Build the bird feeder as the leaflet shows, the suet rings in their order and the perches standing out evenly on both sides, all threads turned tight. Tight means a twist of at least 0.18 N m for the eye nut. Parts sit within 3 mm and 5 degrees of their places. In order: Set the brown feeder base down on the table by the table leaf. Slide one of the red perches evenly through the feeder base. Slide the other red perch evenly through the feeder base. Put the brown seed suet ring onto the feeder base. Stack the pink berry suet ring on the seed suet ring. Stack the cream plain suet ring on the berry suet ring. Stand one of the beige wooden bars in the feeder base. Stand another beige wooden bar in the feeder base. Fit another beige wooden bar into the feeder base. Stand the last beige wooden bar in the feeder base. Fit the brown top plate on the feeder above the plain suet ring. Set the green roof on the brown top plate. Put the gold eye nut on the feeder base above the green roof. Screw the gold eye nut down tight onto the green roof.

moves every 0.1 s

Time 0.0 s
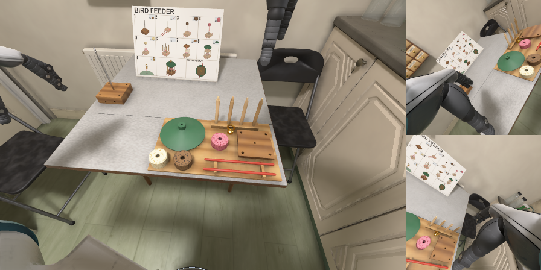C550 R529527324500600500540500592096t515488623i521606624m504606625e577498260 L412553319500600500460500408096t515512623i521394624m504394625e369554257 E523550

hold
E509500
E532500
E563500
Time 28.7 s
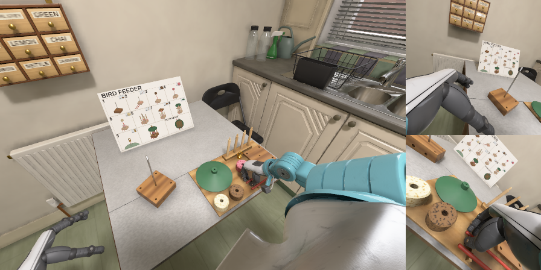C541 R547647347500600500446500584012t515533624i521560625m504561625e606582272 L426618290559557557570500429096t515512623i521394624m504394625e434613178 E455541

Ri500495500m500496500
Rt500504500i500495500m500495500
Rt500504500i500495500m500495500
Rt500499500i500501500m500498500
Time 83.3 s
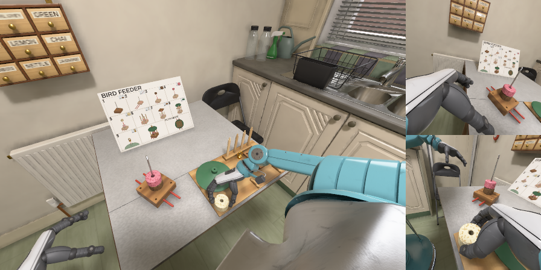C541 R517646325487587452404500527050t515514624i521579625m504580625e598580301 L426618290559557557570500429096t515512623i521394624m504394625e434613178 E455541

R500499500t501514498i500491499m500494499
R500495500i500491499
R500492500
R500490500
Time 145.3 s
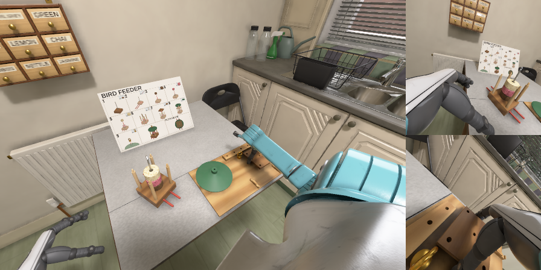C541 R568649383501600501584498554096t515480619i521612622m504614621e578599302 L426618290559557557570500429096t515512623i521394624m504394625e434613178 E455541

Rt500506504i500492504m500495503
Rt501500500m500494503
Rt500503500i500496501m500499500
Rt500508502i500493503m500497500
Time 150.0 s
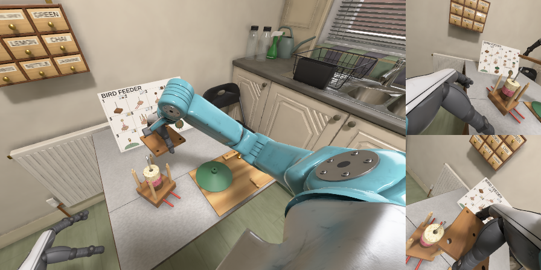C541 R464593350500600502434498575096t515486621i522608623m504607624e542586329 L426618290559557557570500429096t515512623i521394624m504394625e434613178 E455541

R463504473500482500500t500506501i498486504
R472506478500485501500
R481506485500488501500
R491509492500493500500
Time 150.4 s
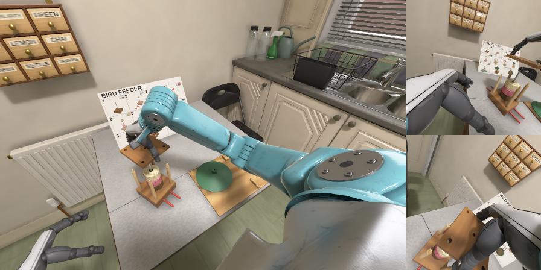C541 R453595342500600503420498559096t515486621i521608623m504607624e534587328 L426618290559557557570500429096t515512623i521394624m504394625e434613178 E455541

R497510497500497500500
R500508499
R500503501
hold
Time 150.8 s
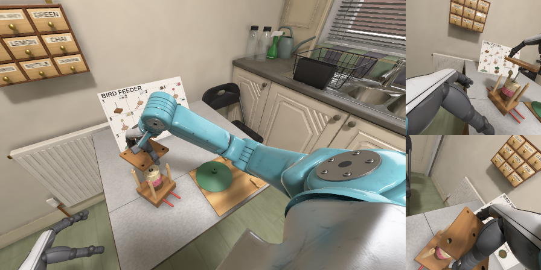C541 R452598341500600503419498558096t515485621i520608623m504607624e534588327 L426618290559557557570500429096t515512623i521394624m504394625e434613178 E455541

R500500500
hold
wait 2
R501501500501499500500
R501502499501498499500
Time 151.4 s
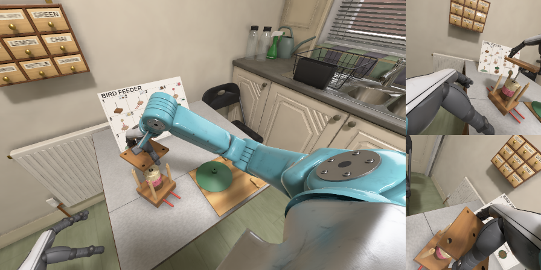C541 R453599341500600503418498557096t515485621i520608623m504607624e535588327 L426618290559557557570500429096t515512623i521394624m504394625e434613178 E455541

R501504499501498499500
R501506499t498506502i500486505m501497501
R501508500501500500500
R500510500
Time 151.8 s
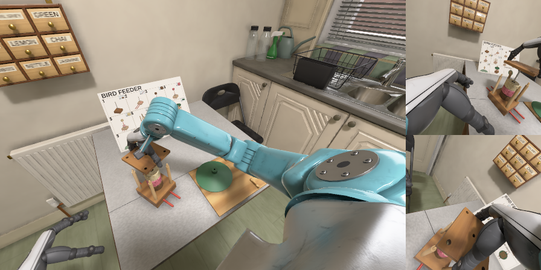C541 R453601341500600505417497556096t514483621i521607624m505606624e536589326 L426618290559557557570500429096t515512623i521394624m504394625e434613178 E455541

R500514500m500499500
R500518500
R500521500
R500523500
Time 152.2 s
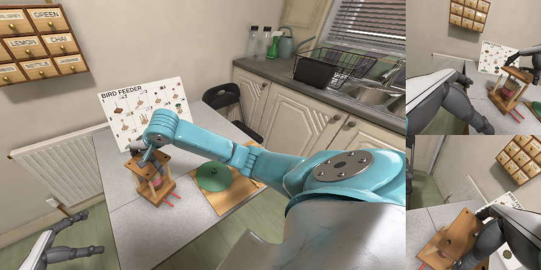C541 R453608341500600505417498556096t514484621i521608623m505607624e539592324 L426618290559557557570500429096t515512623i521394624m504394625e434613178 E455541

R500520500
R501516500t501508501
R500513500
R500511500
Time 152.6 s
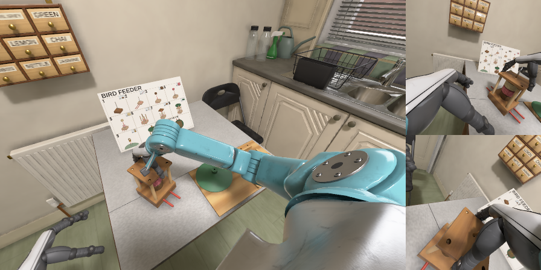C541 R453617341500600505417498556096t515485621i521608623m505607624e541594322 L426618290559557557570500429096t515512623i521394624m504394625e434613178 E455541

R500506500
R500503500
hold
R500500499
hold
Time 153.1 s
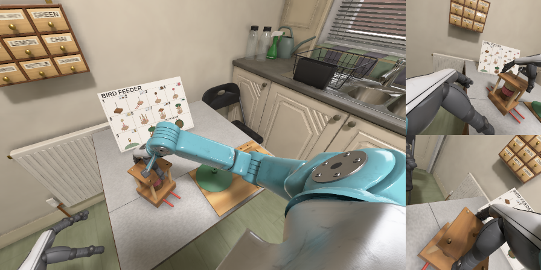C541 R453618341500600505417497556096t516485621i521608623m505607624e541595321 L426618290559557557570500429096t515512623i521394624m504394625e434613178 E455541

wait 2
Rt499503501i500493503m500499500
Rt501500500i500499500m500500501
Rt500499500i500501500m500501500
Rt500499499i500502499m500502499
Rt500499499m500503498
Rt499498498i500503498m500504497
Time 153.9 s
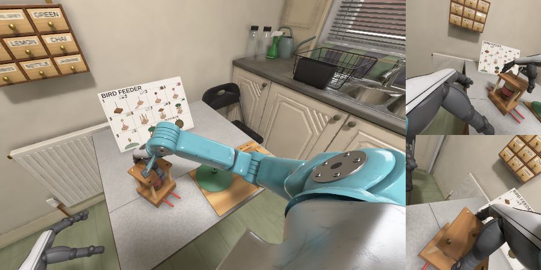C541 R453618341500600505417497556096t516482620i522610622m505609623e541595321 L426618290559557557570500429096t515512623i521394624m504394625e434613178 E455541

Ri500504497
Rt500499499i500504497
Rt500501501i500505496
Ri500505495
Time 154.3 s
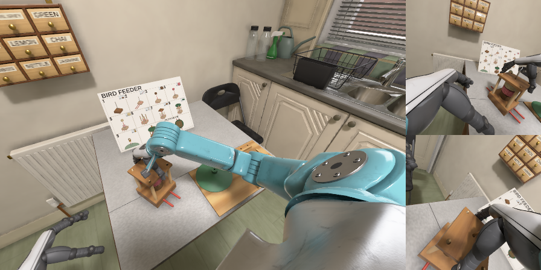C541 R453618341500600505417497556096t515481619i521612621m505612621e541595321 L426618290559557557570500429096t515512623i521394624m504394625e434613178 E455541

R500495500t500502501i500505495
R500486500t501500500m500501500
R501482501t500504503i500490506m500497503
R502484504t500509505i500491506m500491504
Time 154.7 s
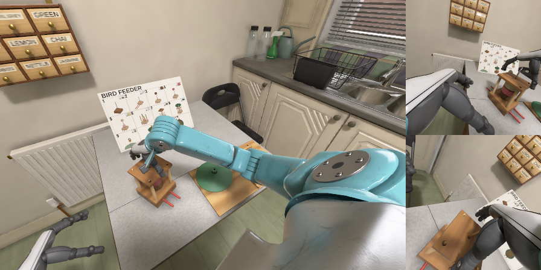C541 R453612341500600505417497556096t515483621i521612621m505610623e540593322 L426618290559557557570500429096t515512623i521394624m504394625e434613178 E455541

R507486510t499511504i500489505m500489503
R513487518499499500500t500513503i500490503m500489502
R522490526499498500500t500509501i500491502m500489501e522487512
R532492531499498500500t500504500i500492501m500488500
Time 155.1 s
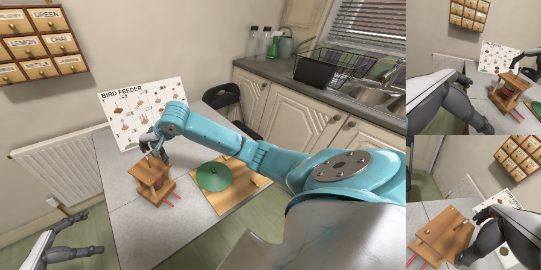C541 R461607350500600504416498555085t515497625i521599625m505595626e545589326 L426618290559557557570500429096t515512623i521394624m504394625e434613178 E455541

R540496528499497500500t500502500i500489500m500489500
R544501520499497500500t500506500i500489500m500488500
R547508510499497500500t500512500i500489500m500488500
R548513502499498499500t500511500i500488500m500488500
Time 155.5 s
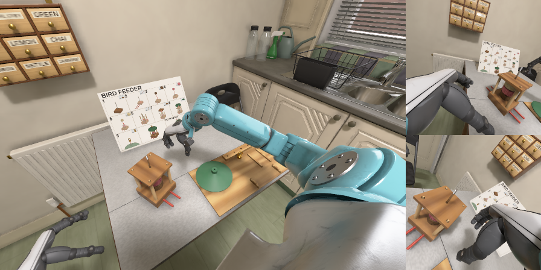C541 R480609356500600502414499551062t515506625i521585625m505580626e565584326 L426618290559557557570500429096t515512623i521394624m504394625e434613178 E455541

R548517497499498499500t500511500i500488500m499495500
R547520495t500510500i500495500m499496500
R545522496499499500500t500504500m500499500
R544524499499500500500t500502500i500497500m500497500e540480479
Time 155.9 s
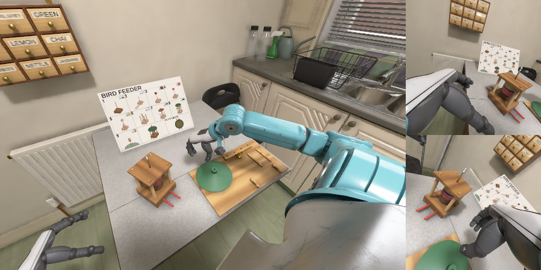C541 R499617355500600502413499549046t515515625i521577626m504575626e587575319 L426618290559557557570500429096t515512623i521394624m504394625e433613178 E455541

R540528502i500497500m500499500
R534532504499501499500t500501500i500499500
R524531504t500507499i500497499m500498499
R512527503t500503500i500499500m500501500
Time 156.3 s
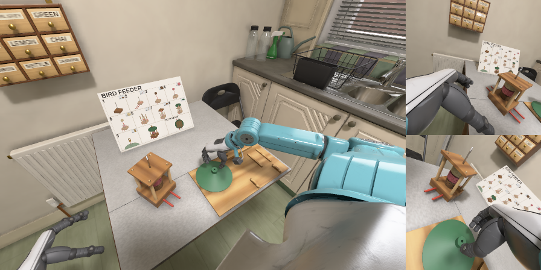C541 R512630356500600501414500550040t515519624i521573625m504573625e596573311 L426618290559557557570500429096t515512623i521394624m504394625e433613178 E455541

R504518501t500503500i500498500m500499500
R501509500i500501500m500501500
Ri500501500
hold
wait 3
